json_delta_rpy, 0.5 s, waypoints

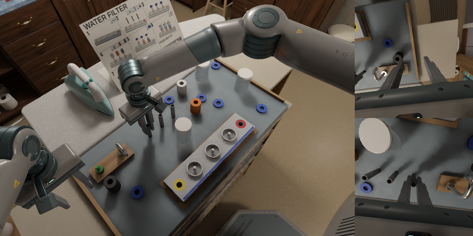R 676 95 69, 0 0 -100, 1 100 0, 15. L 600 377 176, 0 0 -100, 0 100 0, 58. Base. Camera 303 285 738, 41 -37 -83, -70 -71 -3

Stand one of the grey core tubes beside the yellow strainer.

{"right": {"position": {"x": -2.0, "y": -0.4, "z": 31.7}, "rotation": {"roll": 0.1, "pitch": -0.1, "yaw": 0.0}, "grip": 0.07}, "left": {"position": {"x": 0.0, "y": -0.1, "z": 0.0}}, "base": {"forward": 0.1, "left": -0.1, "turn_left": 0.0}}
